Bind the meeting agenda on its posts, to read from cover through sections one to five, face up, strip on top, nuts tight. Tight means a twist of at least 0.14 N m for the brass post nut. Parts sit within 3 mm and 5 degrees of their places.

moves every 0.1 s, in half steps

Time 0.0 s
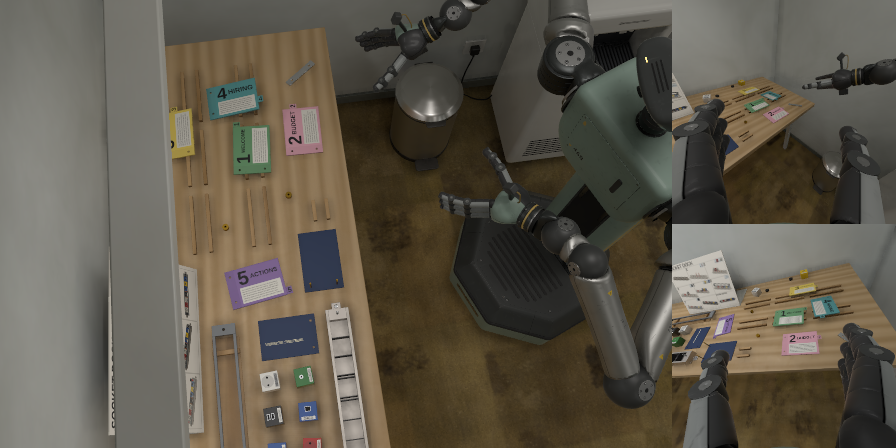C571 R522868487417549474480518596126t500425645i523574647m500574647r477574647e639833554 L571842397428525565566496575126t500576645i523426647m500426647r477426647e649858289

R503498499 L503498499
R503494499 L503496499
R503488499e497490501 L504488500e500490500
R503478499e498478499 L504478500e500480500
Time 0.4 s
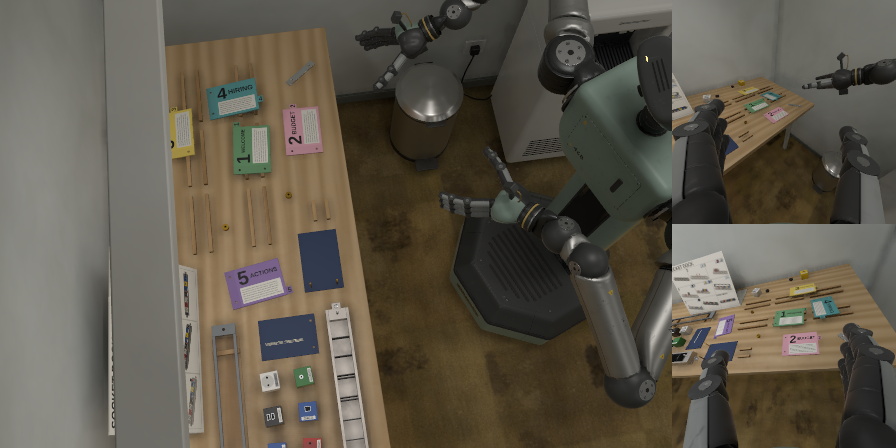C571 R522866487417549474480518596126t500425645i523574647m500574647r477574647e639833554 L571840398428525565566496575126t500576645i523426647m500426647r477426647e649857289

R504468500e498470499 L504468500e500472500
R504458500e498462499 L503460499e500464500
R503452499e497456501 L503452499e500456500
R503444499e496452500 L503444499e497448501
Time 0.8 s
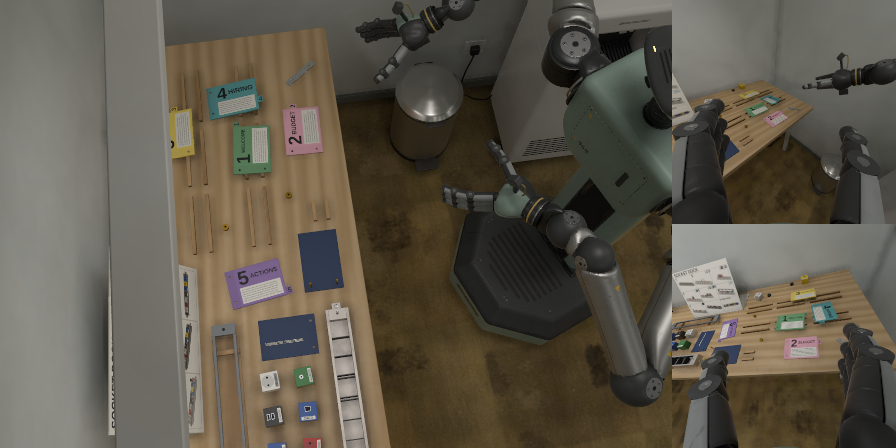C571 R522856487417549474480518596126t500425645i523574647m500574647r477574647e639825554 L571831398428525565567496575126t500576645i523426647m500426647r477426647e649848289

R503446499e497452501 L503446499e498450499
R503452499e497454501 L505452498e500454500
R503452499e497456501 L504454497e500458500
R503456499e498458499 L503458499e500460500
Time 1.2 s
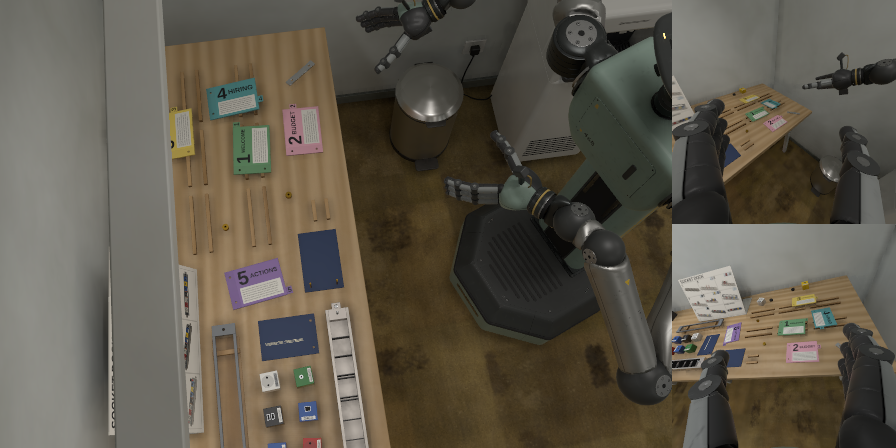C571 R522846487417549474480518596126t500425645i523574647m500574647r477574647e639814554 L571821397428525565566496575126t500576645i523426647m500426647r477426647e649838289

R503458499e498460499 L503460499e500462500
R503460499e498462499 L503462499e500464500
R505462498e497464501 L504462500e500464500
R505458498e497462501 L504458500e500460500
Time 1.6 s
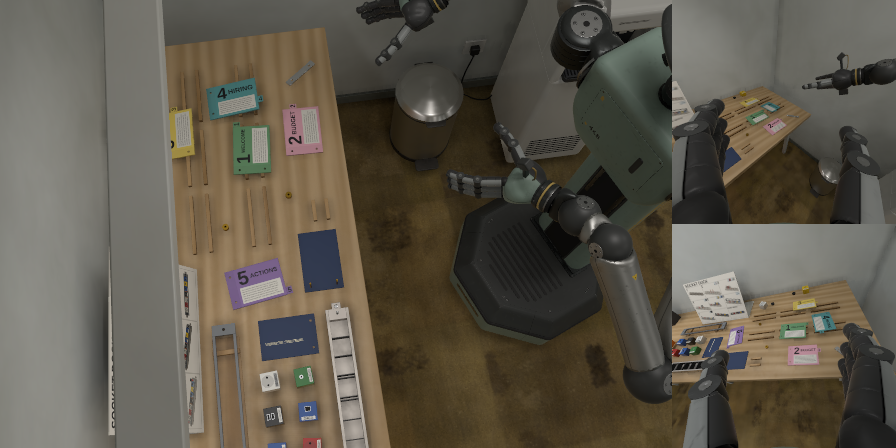C571 R523838487417549474480518596126t500425645i523574647m500574647r477574647e639806554 L571812398428525565566496575126t500576645i523426647m500426647r477426647e649829289

R503456499e497458501 L504456500e500460500
R503454499e497454501 L504456497e500458500
R503458499e498458499 L504460497e502460501
R503460499e497462501 L503462499e500464500
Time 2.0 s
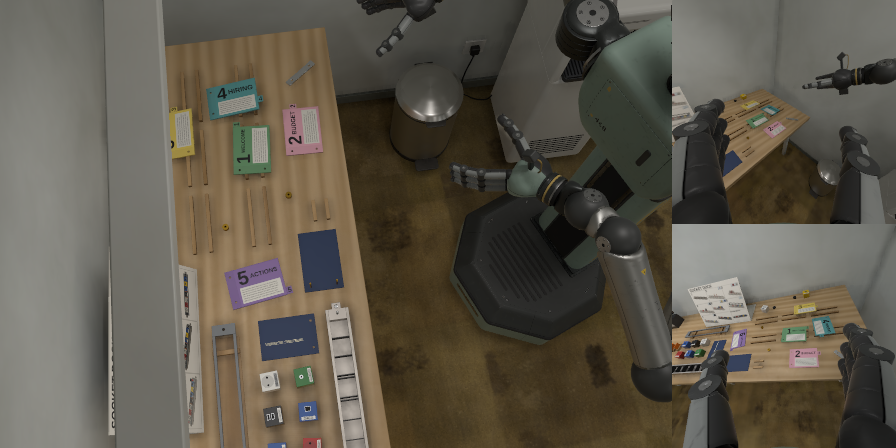C571 R522829487417549474480518596126t500425645i523574647m500574647r477574647e639797554 L571803397428525565566496575126t500576645i523426647m500426647r477426647e649820289

R503456499e497460501 L504456500e500460500
R504456500e498458499 L504454500e500458500
R504454500e498456499 L503454499e500458500
R503454499e497456501 L503454499e500458500
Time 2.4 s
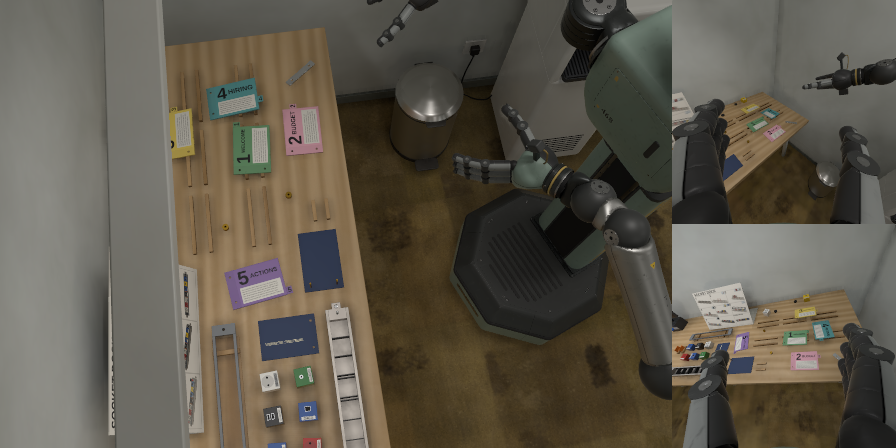C571 R522819487417549474480518596126t500425645i523574647m500574647r477574647e639787554 L571793398428525565566496575126t500576645i523426647m500426647r477426647e649811289

R503456499e497456501 L505456498e503458499
R504462497e498458499 L505464498e503464499
R505470498e500466500 L503472499e503474499
R504478500e500476500 L503480499e502482501
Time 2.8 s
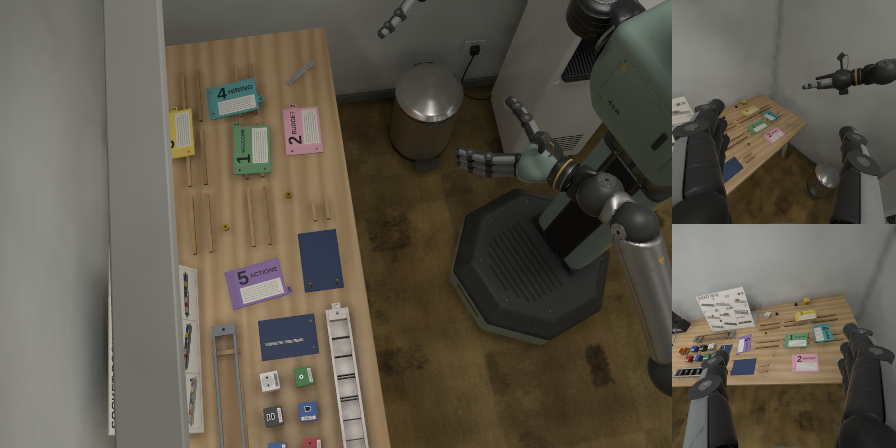C571 R523812487417549474480518596126t500425645i523574647m500574647r477574647e639779554 L571786397428525565566496575126t500576645i523426647m500426647r477426647e649803289

hold
hold
hold
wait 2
R504496497
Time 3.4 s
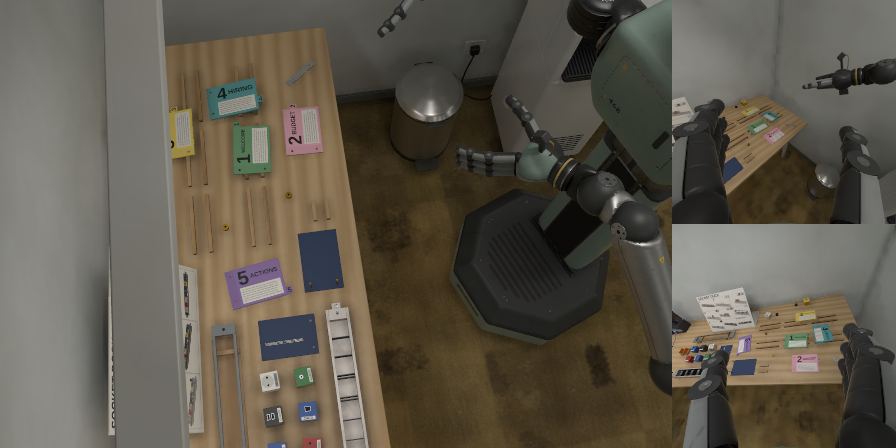C571 R522811487417549474480518596126t500425645i523574647m500574647r477574647e639777554 L571786397428525565566496575126t500576645i523426647m500426647r477426647e649802289

R502496496
R499498493498500499500
R496498491496502498500
R494498486494502499500e476490499
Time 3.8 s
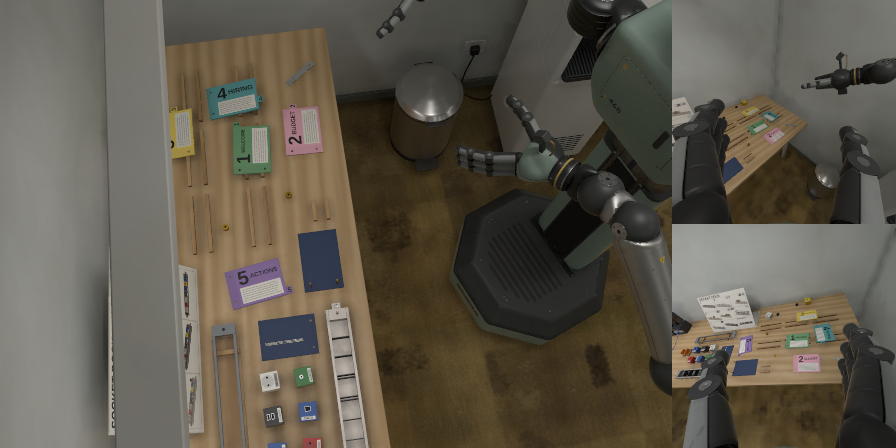C571 R521811486417549474481519596126t500425645i523574647m500574647r477574647e637777554 L571786398428525565566496575126t500576645i523426647m500426647r477426647e649802289

R490498479490502497500e473486500
R487498476488502496500e465486498
R484498470487502496500e456490498
R482500464485504495500e450490497
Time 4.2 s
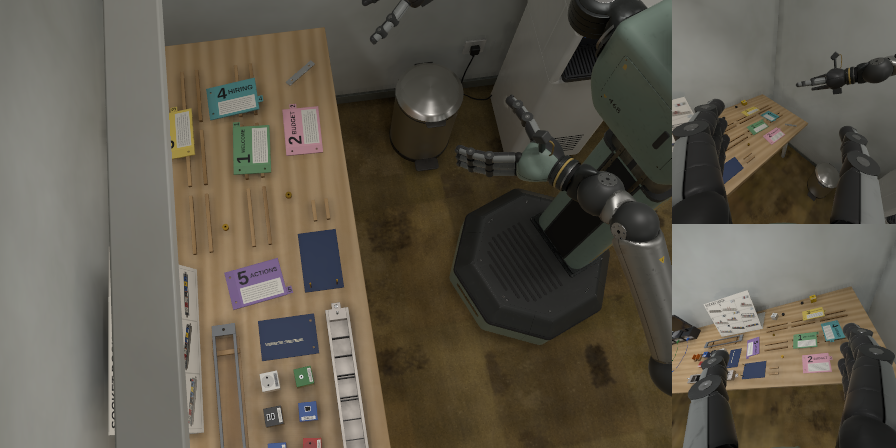C571 R518812480418549471483528595126t500425645i523574647m500574647r477574647e630774554 L571786397428525565566496575126t500576645i523426647m500426647r477426647e649802289

R481502457482504491500e444488497
R482506451480504490500e440494495
R478508445476504490500e436494490
R478512440472506488500e432500489
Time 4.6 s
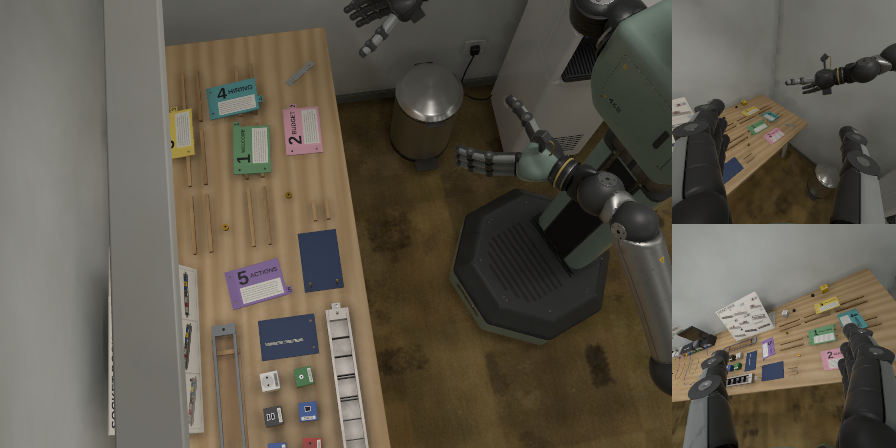C571 R513813470421550466489544589126t500425645i523574647m500574647r477574647e618772553 L571786397428525565566496575126t500576645i523426647m500426647r477426647e649802289

R482516433471506486500e428502484
R482520424466508483500e422510481
R484526420463510480500e421522479
R488528416462510477500e420522472
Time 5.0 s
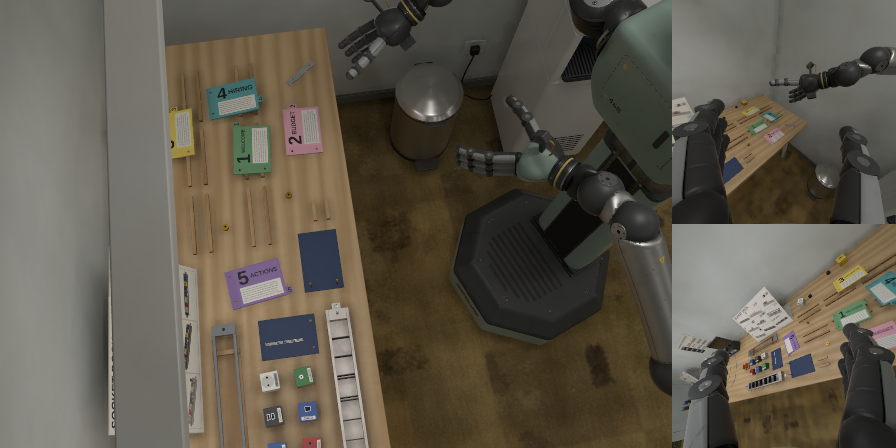C571 R508818454425551458502565576126t500425645i523574647m500574647r477574647e601774549 L571786397428525565566496575126t500576645i523426647m500426647r477426647e649801289

R493534411459512475500e422530468
R495538411454514471500e425546467
R499540408452516467500
R503548408452518463500
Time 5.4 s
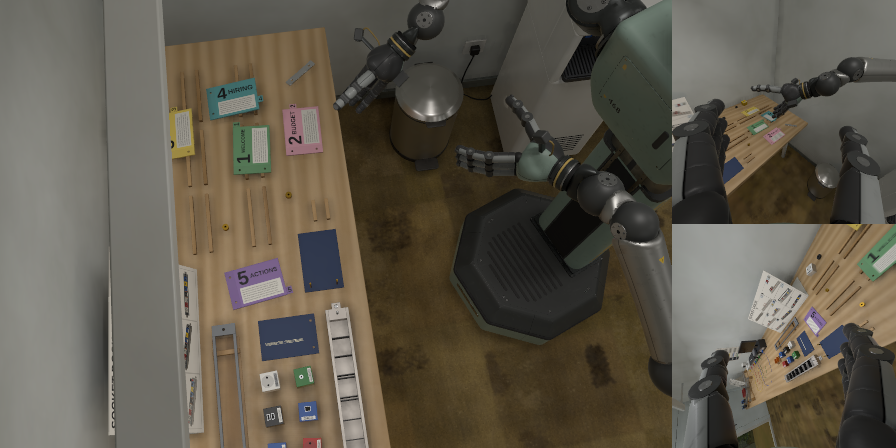C571 R506827434432552447527584548126t500425645i523574647m500574647r477574647e585784541 L571786397428525565566496575126t500576645i523426647m500426647r477426647e649801289

R509552411449522459500e444576456
R513556411444526454500e452590452
R517562417444528450500e465596454
R519562422445532448500e475598452
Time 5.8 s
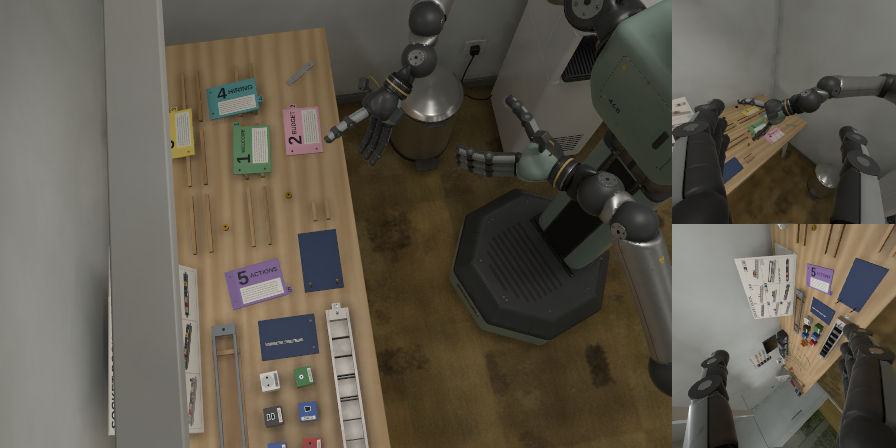C571 R508840414440551439561579506126t500425645i523574647m500574647r477574647e575801531 L571786397428525565566496575126t500576645i523426647m500426647r477426647e649801289

R522568428444536443500e489606450
R524570438445540439500e504610451
R528578449445544435500e520612450
R528582458446546433500e535610453
